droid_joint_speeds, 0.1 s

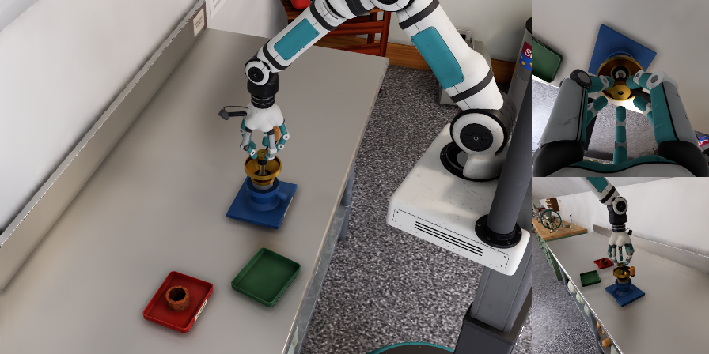R joints -7 34 105 0 40 112, 581 61 197, 0 0 -100, -26 -97 0, 44, tips 0 -30 146, 28 -10 145, 18 24 146, -17 25 146, -28 -9 146. Torso joints 893. Base. Camera -194 1241 1335, 41 -63 -66, -84 -55 0

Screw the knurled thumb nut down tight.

[0.00, -0.54, 0.23, 0.00, 0.31, 0.00, 0.58, 0.000, -0.037, 0.003, 0.037, -0.007, 0.003, 0.022, 0.032, 0.004, -0.016, 0.022, 0.005, -0.030, -0.006, 0.005, 0.000, 0.000, 0.000, 0.00]
